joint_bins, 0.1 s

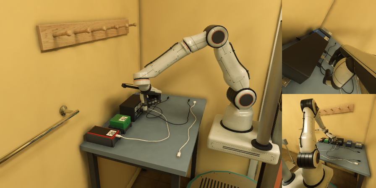R joints -27 23 103 -66 92 102, 565 85 62, 0 -8 -100, 8 -99 8, 10, tips 25 44 154, 25 88 156, 9 62 104, -14 57 93, -30 56 83. Torso joints 417. Base. Camera 70 1157 620, 42 -83 -36, -89 -45 -2

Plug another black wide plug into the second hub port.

126 137 121 120 134 129 8 128 128 128 128 128 128 128 128 128 128 128 128 128 128 128 128 128 128 128
